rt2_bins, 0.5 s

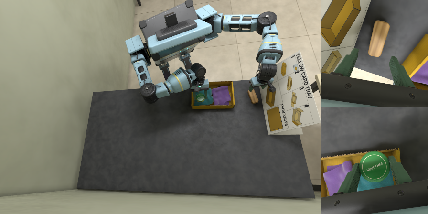R 473 20 927, 41 -12 -91, -30 -95 -1, 57. L 556 361 914, 0 0 -100, -17 -99 0, 64. Base. Camera 920 -166 2036, -40 -7 -91, 32 92 -21

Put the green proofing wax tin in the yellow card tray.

0 110 146 71 129 129 124 135 128 128 128 128 128 128 106 128 128 128
